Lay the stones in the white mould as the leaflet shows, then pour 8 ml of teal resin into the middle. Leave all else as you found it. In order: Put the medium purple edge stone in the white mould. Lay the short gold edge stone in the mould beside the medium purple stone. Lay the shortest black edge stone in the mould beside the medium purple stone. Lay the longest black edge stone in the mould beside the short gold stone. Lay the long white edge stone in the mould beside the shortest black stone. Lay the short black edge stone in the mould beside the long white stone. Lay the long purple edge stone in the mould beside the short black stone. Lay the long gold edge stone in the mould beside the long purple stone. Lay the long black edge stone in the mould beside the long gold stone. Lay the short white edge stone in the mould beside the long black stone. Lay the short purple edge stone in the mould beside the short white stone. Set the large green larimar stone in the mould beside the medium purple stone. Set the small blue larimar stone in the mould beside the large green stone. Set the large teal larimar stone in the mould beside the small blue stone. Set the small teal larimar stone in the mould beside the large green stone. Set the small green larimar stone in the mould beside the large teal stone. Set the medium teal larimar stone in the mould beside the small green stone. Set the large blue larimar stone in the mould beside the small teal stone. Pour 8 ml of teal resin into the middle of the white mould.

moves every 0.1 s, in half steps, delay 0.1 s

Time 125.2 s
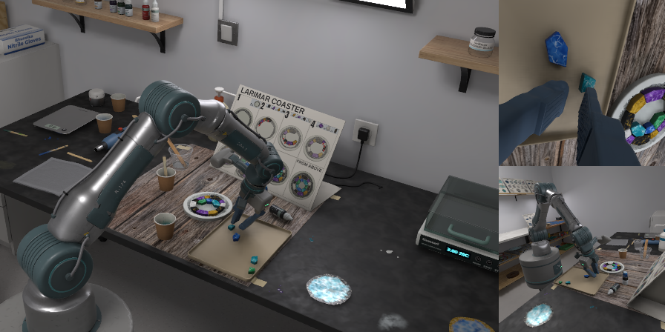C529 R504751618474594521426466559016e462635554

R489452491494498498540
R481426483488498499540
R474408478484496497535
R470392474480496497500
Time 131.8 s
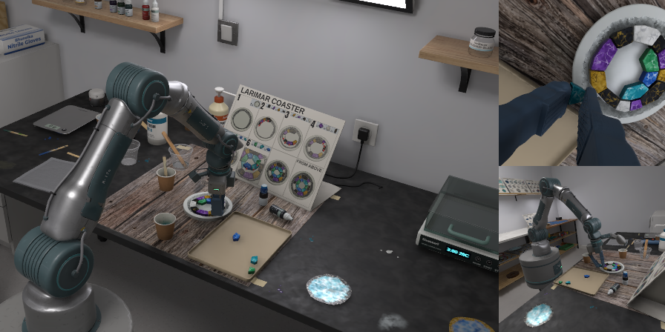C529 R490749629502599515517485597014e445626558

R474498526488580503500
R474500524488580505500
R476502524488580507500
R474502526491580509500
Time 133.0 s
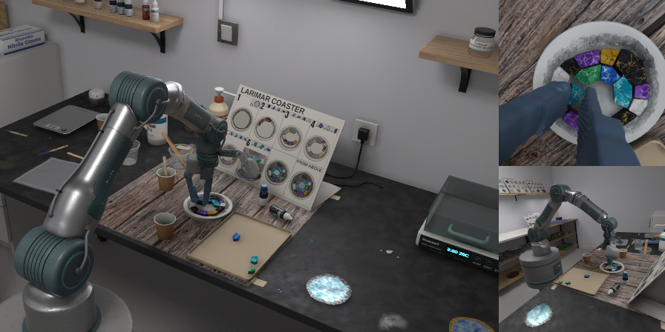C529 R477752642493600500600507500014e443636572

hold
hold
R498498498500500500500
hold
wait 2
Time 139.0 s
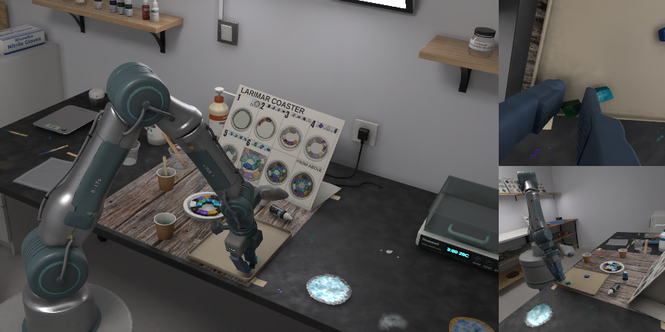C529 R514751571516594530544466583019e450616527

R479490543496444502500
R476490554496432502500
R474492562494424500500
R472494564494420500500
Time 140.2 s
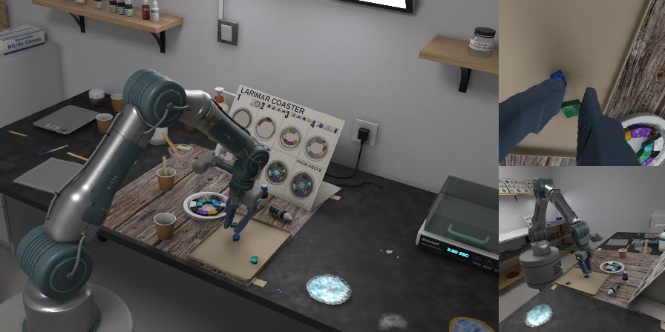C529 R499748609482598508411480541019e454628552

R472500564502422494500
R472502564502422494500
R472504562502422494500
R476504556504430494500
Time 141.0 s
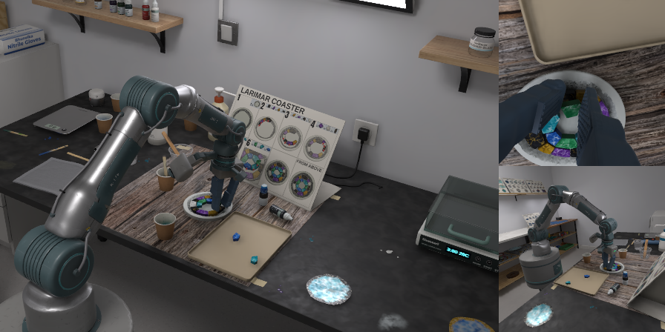C529 R488751635490599493420488442019e449639570

R494500506502490498500
R496500502
R498498500
R498496500500500500500
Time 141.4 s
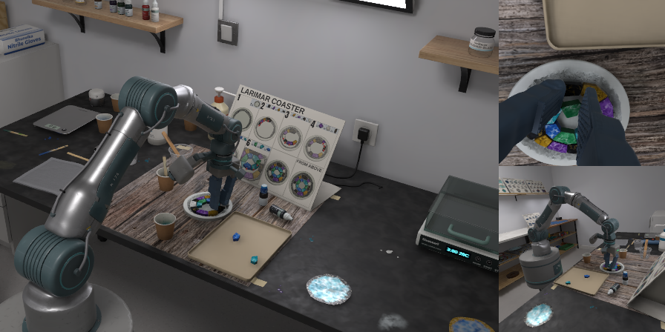C529 R487751637492599493426490434019e448639572

R498496498
R498498498
R498500496
R498500496
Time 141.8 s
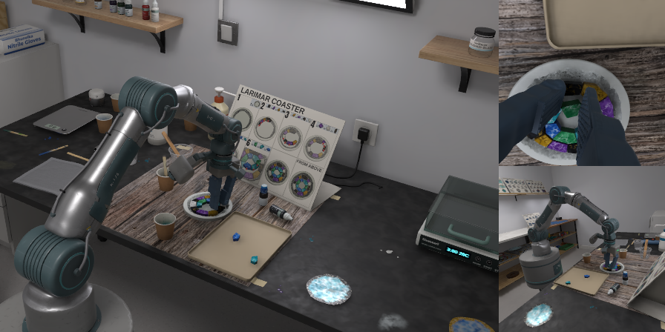C529 R487751637492599493426489434019e448640572

R498500496500502500500
R498502498
R498504498
R498504500
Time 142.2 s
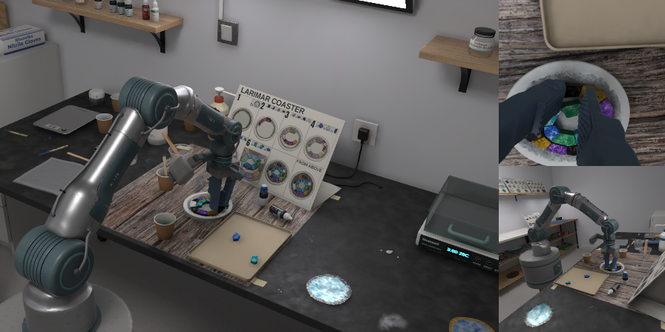C529 R487752636492599493425489434019e448640572

hold
R498498498500500500504
R498498498
R498496498
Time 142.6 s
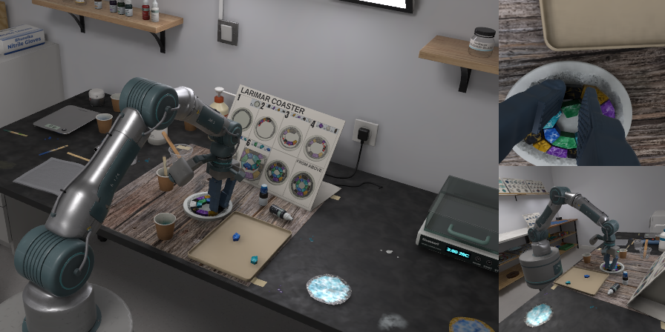C529 R487753637492599493425489434019e448640572

R498484498
R500474496
R505476484500498500500
R514484467498496502507
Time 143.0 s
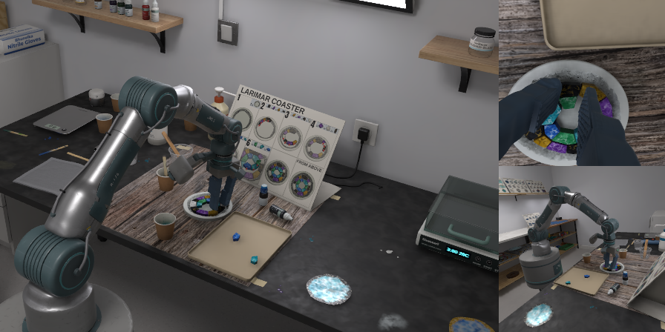C529 R487751636492599493425489434023e448639571

R524486446496494502500
R531488428496492504500
R538490411494492506500
R544490401494492506500
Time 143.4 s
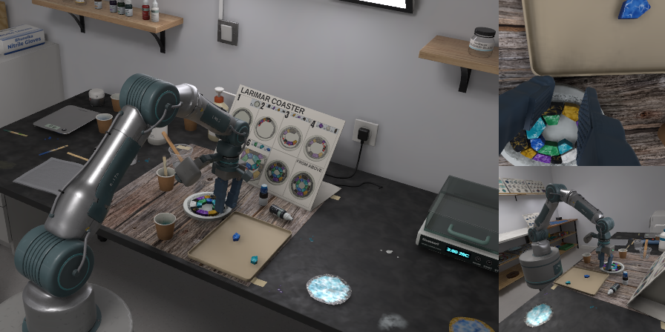C529 R493748626490599491429487431030e450635566

R545494397492490505500
R545496395492490505500
R545500395492490505500
R545502399492490505500
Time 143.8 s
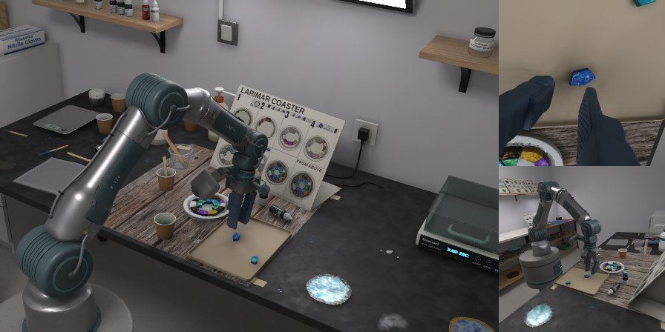C529 R503747604486598486434480427030e455632556

R540504409492490505500
R533506424492492505500
R524506442494494502500
R517504459496496500500
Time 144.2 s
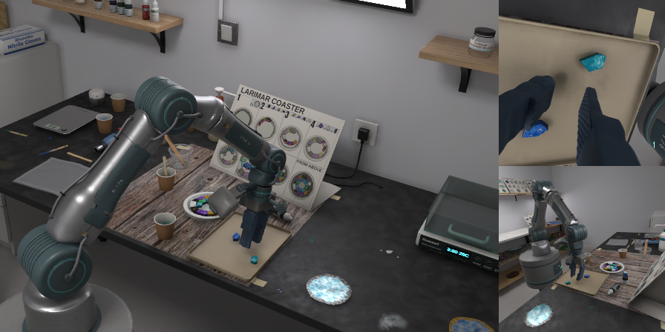C529 R512749584483597481440474424030e461631549

R510502473
R505502484498498500500
hold
hold
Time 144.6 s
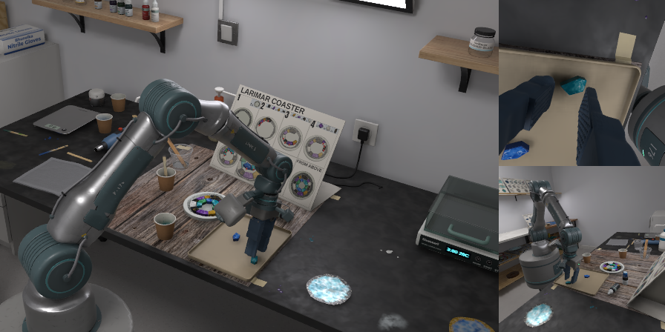C529 R515750578483596479442473423030e463632547

hold
R494506496500504498500
R489514493498506498500
R492516495
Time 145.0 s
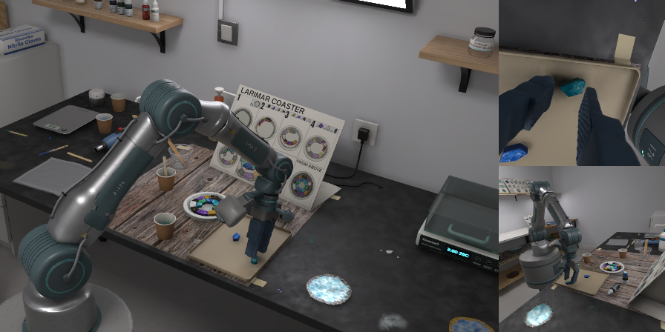C529 R515751577483596478441473424030e463632547

R496514498500502500500
R498508498
R498504498
hold
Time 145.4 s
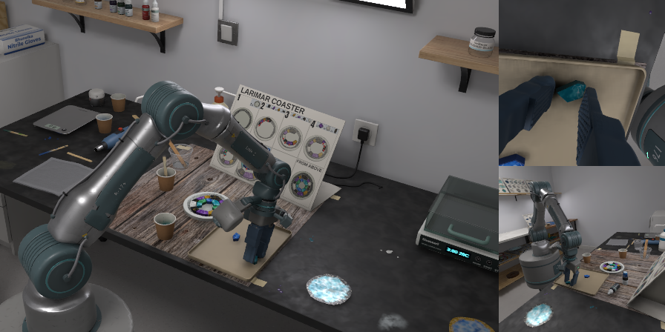C529 R514754577483596478440472425030e464633548

R498500498500500500494
hold
hold
hold
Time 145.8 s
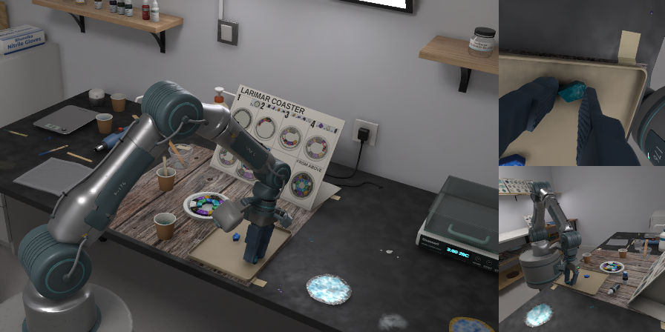C529 R514754577483596479440473425026e464633548

hold
R496484498
R496470500500502500500
R489470515502508498500
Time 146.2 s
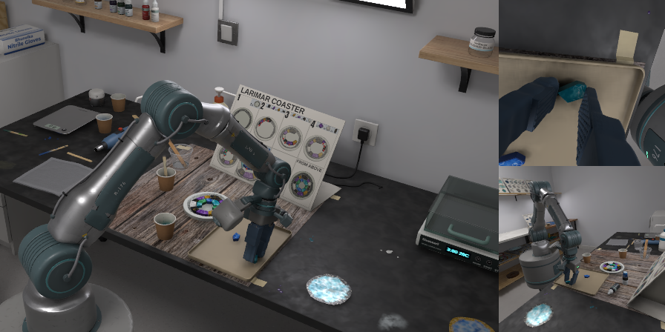C529 R514752577483596478440472425026e464632548

R480482533504518496500
R468488556506530494500
R459488575507538491500
R450490592509548489500
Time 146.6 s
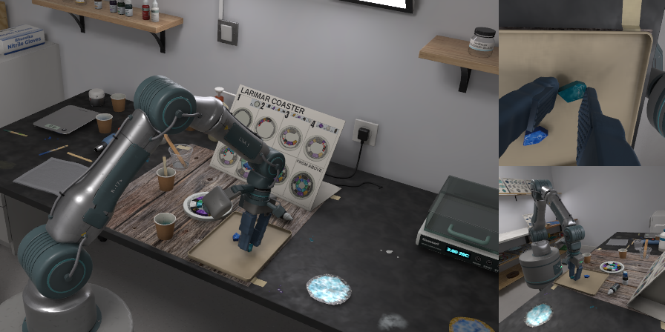C529 R509749586484597484427477436026e460630548

R443492604509554485500
R439494610509556485500
R439496612507558486500
R441500610505558484500
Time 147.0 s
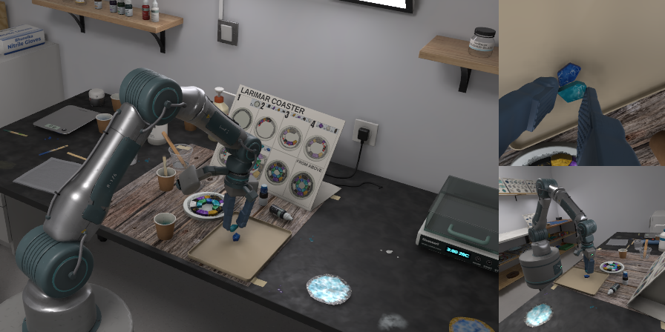C529 R497748609490599495405489470026e452628554

R443504608505556484500
R448506596505548484500
R455506581503540486500
R466506562501532492500
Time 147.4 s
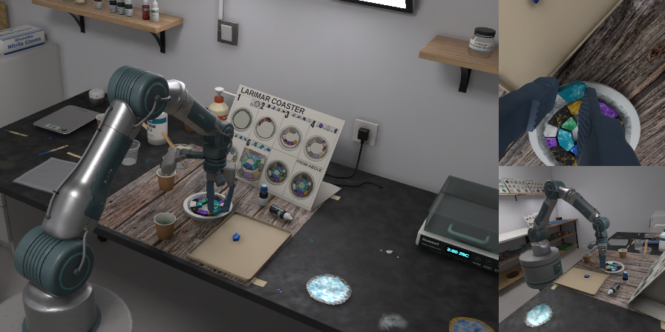C529 R485749631501600498400501509026e444631564

R475504544502522494500
R486504525502514496500
R491502515502508498500
R496500506
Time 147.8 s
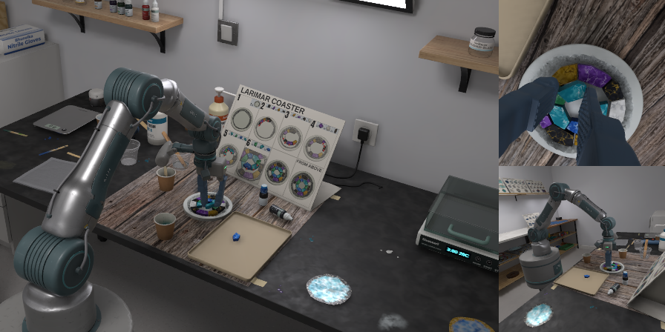C529 R481751640505600498403505524026e440634570

hold
R498498498
hold
hold
R498498498
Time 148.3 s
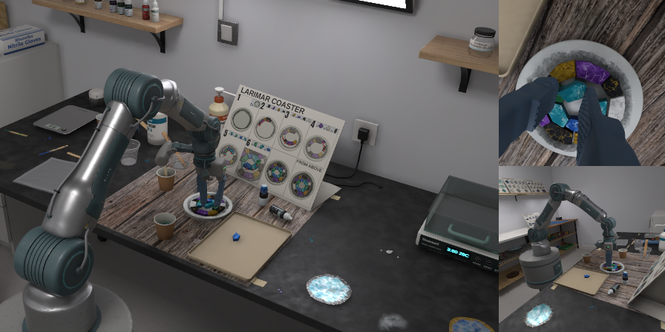C529 R481751640505600498403505525026e440634571

R496500498
R496504498
R498508498
R500510498
R500510498
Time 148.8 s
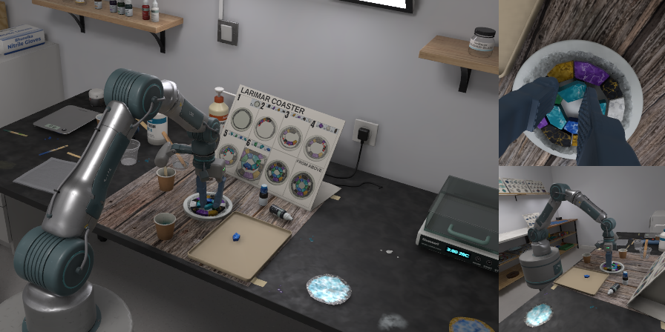C529 R480753640505600498403505525026e440635572

R498506498
R498500498500500498504
hold
hold
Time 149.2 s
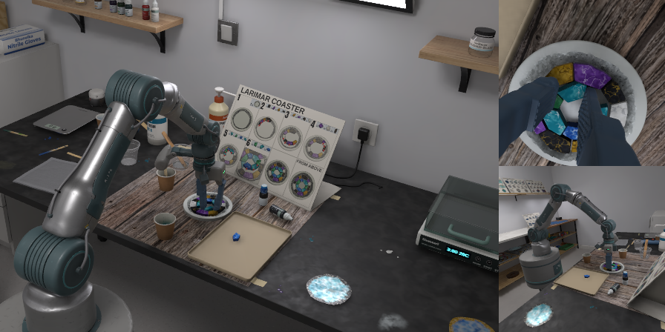C529 R480755640505600498403505525028e440636572

R498486498
R500474496
R509472485502500506500
R520480467503502510489
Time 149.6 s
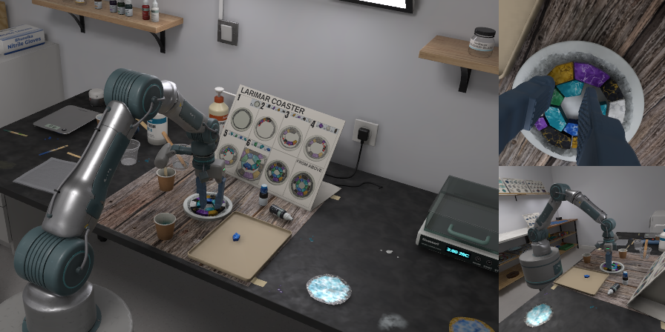C529 R480752640506600498403506525030e440634571

R532484446505502516500
R541484429505502522500
R552490412508504528500
R558494404508504530500
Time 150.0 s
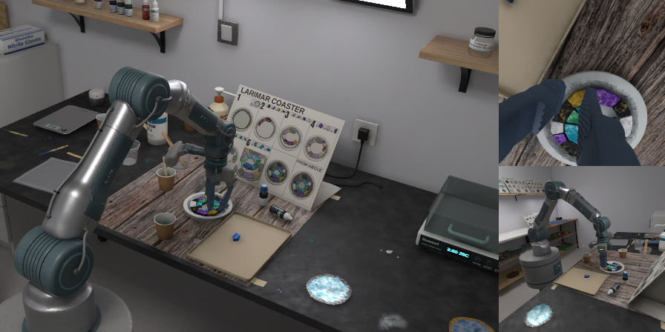C529 R487749629494600502404494526019e446631563

R554500410508502528500
R545504425506502524500
R532506444503502518500
R523506458501502512500
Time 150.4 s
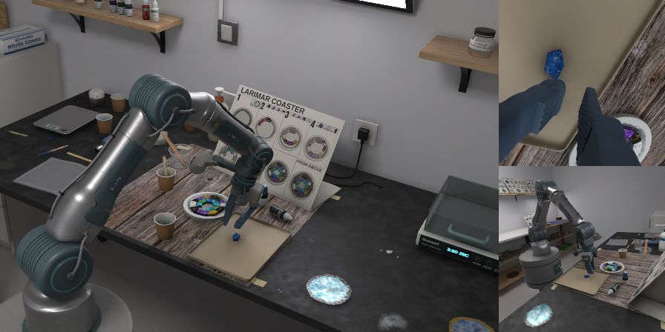C529 R499749611474596508408472526019e458632553

R512506473500502506500
R507504486500500502500
hold
R498500496500500500500
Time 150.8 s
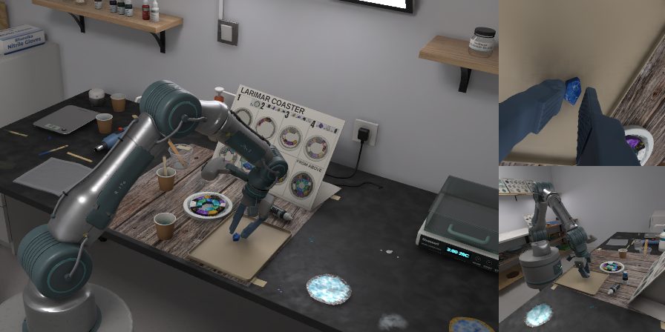C529 R503751604468594510410466527019e463634551

R498498498
hold
R498498498
R490504499
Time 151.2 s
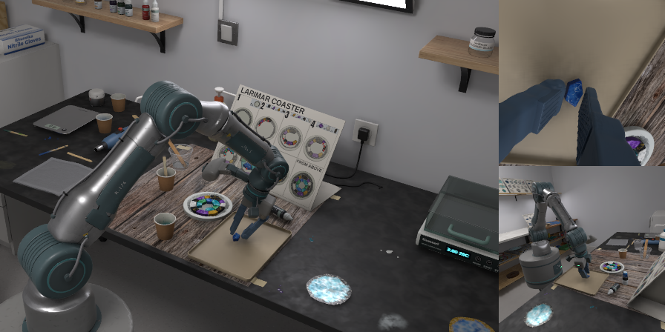C529 R503751604468594510410466527019e463634551

R486510499
R490512499500502500500
R496512498
R498508498
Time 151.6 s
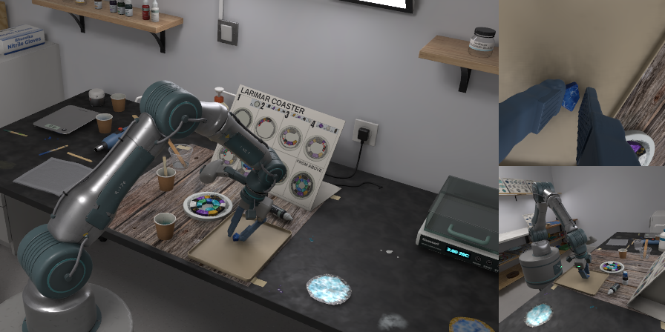C529 R502753604468594510410466527019e463634551

R498504498
hold
R498498498500500500495
hold
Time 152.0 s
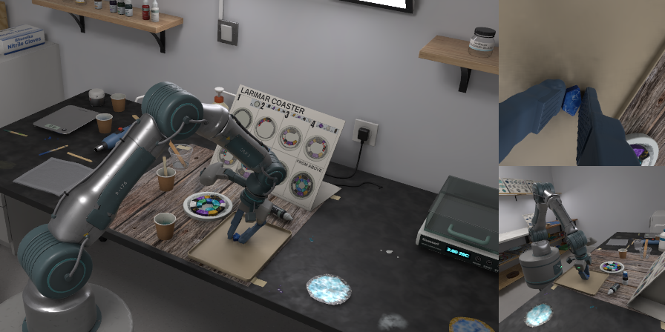C529 R502755604467594510410466528019e464635552

hold
R498498500500500500506
R498494500
R498482498
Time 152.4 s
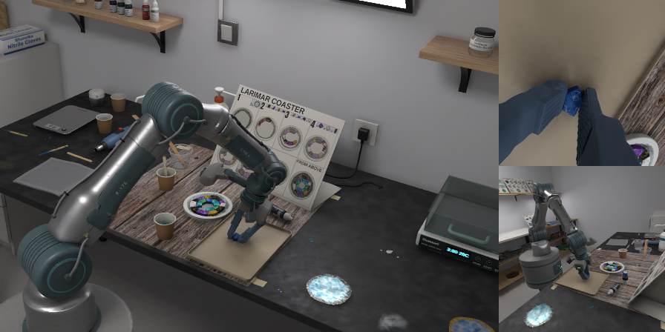C529 R502755604467594510410466528017e464635552

R496468500500498500500
R491470509500488498500
R481480521500478496500
R468488536498464496500
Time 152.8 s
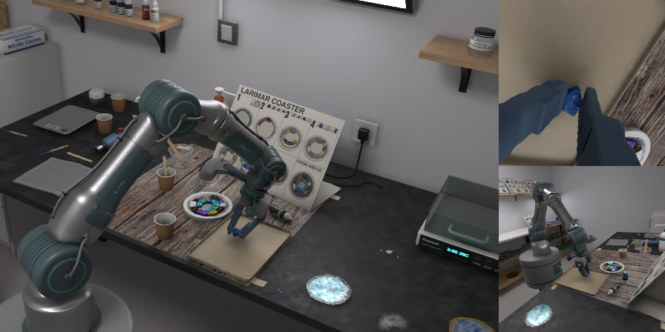C529 R501750605467594509409466524017e462633551

R459488547500452494500
R450490557500442494500
R444492564501434492500
R442500568501432492500
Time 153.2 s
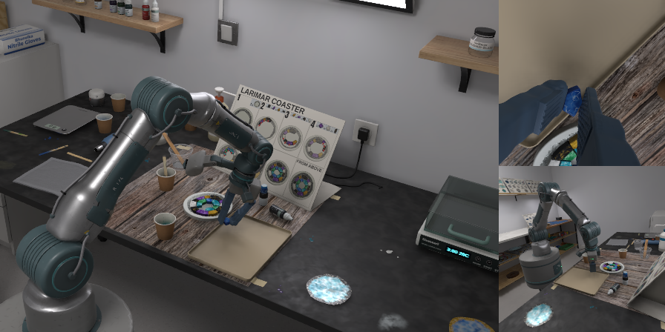C529 R493748615470595497405470492017e457634559

R444502568504434494500
R450504559504440494500
R457506549506448496500
R466506536506462498500
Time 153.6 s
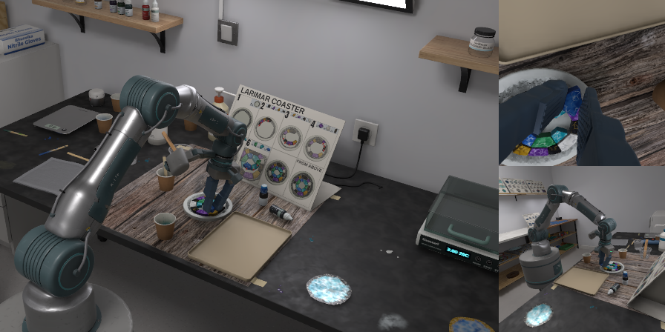C529 R481749629480597486419476446017e448638570

R476506526504474498500
R485506515502484498500
R491504509500490498500
hold
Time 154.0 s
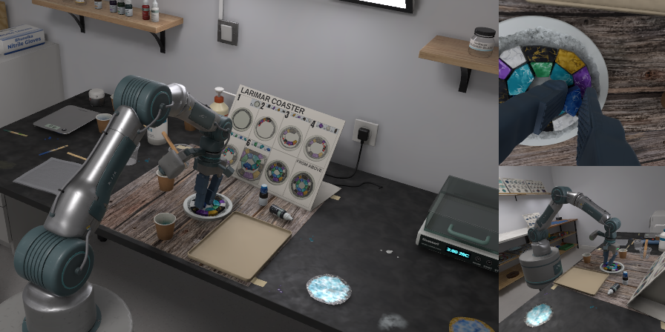C529 R476751636486598485433479429017e444640574

R498498500
R498498498502500500500
hold
hold
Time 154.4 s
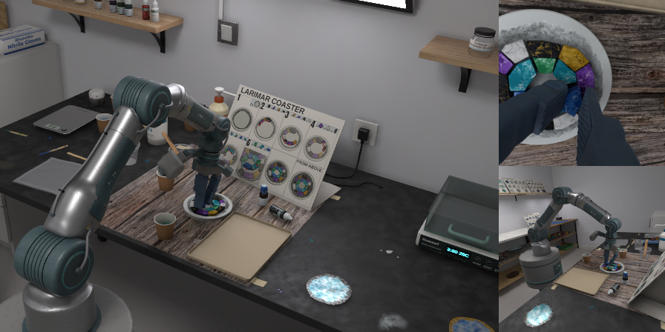C529 R475751637486598484434479428017e444640575

hold
hold
R500498498500502500500
R500500498500504500500
R498504498
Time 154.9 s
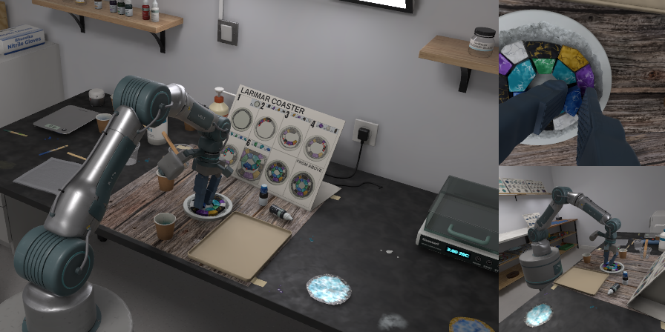C529 R475752636486598485434479428017e444640575

R498506498
hold
R498500498500500500515
R498498498500500500503
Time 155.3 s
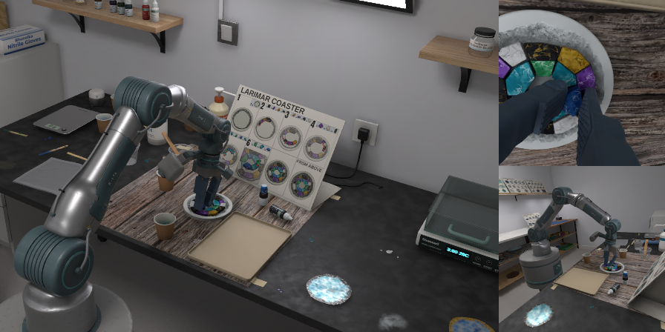C529 R475753636486598485433479429017e444641575

R498496498
R498484498
R498474498
R496476496502500494500
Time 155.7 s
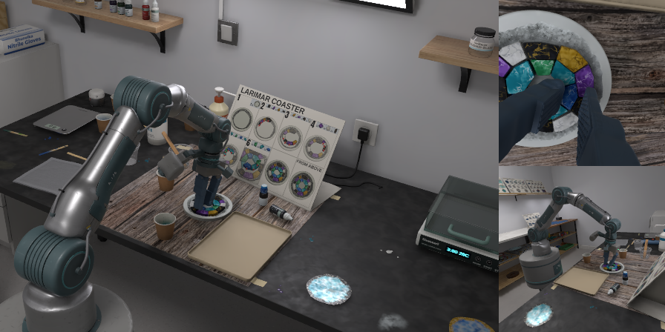C529 R475751636486598485433479429020e444640575

R491484493501498486540
R487486487502498476540
R485486485504498470540
R487488485502498474540
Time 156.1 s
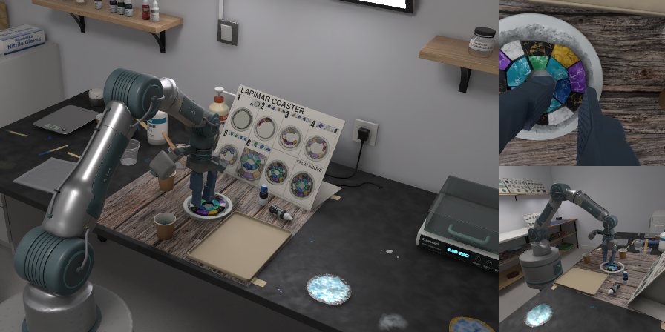C529 R474748634499599486431489428042e439635572

R489494489501500480522
R493498492501500488500
R496498494502500494500
hold
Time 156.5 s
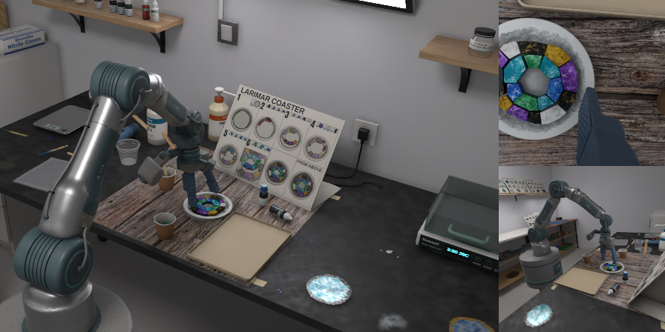C529 R472747633512599488431499428077e433630569

hold
hold
hold
R487474487493500490500
R470452474485500481500
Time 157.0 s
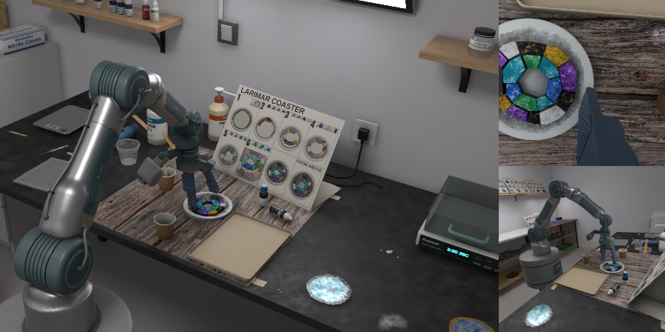C529 R472747632513598487431500428077e433629569

R451444459476500472500
R438452446470500464500
R425466433463500456500
R419480425457502451500
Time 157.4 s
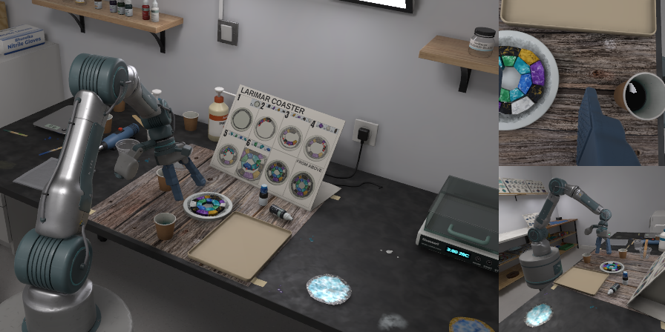C529 R461737623534589470431502428077e422625566

R425500431459502453500
R436514442465502460500
R451524453472502470500
R466526464481502479500
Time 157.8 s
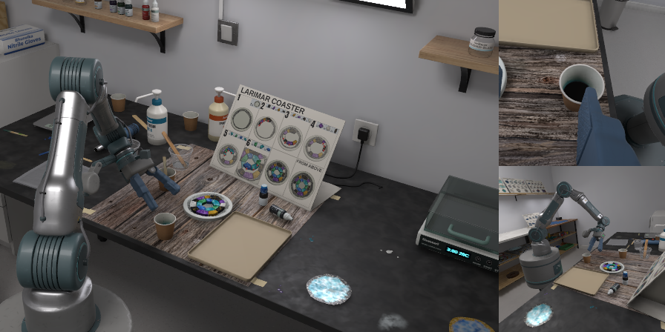C529 R445738609559563449431505428077e408629574

R480524477487502487500
R489520485491502493500
R495512492
hold
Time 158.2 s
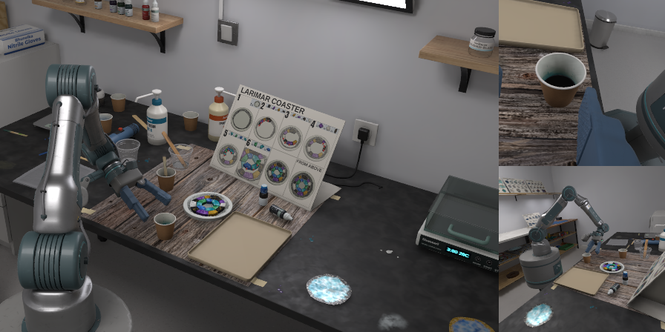C529 R441743605564552443431505428077e403636581

hold
R500500498
R502500496
R507506489
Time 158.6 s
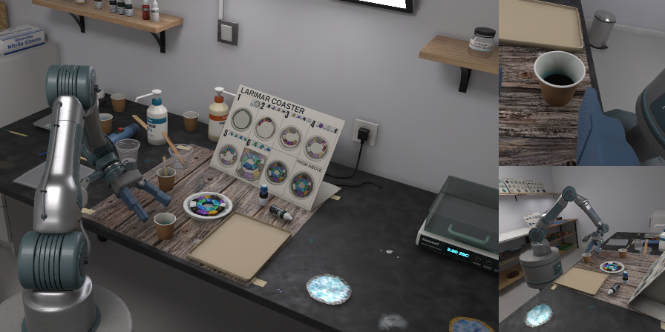C529 R441744605563552443431505428077e402637581

R515514481502500502500
R522522476
R526524476
R527524480
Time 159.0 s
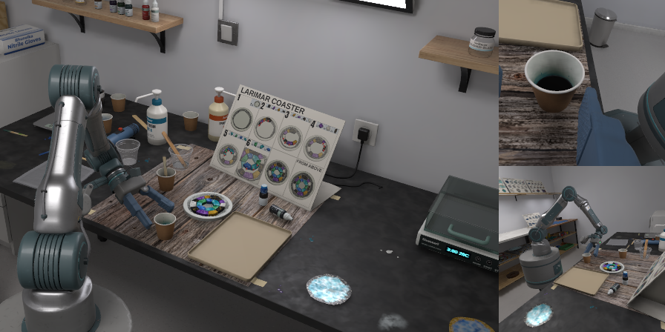C529 R445747601563553443431505428077e404637582

R523518484
R515512491
R510506495
R506502498
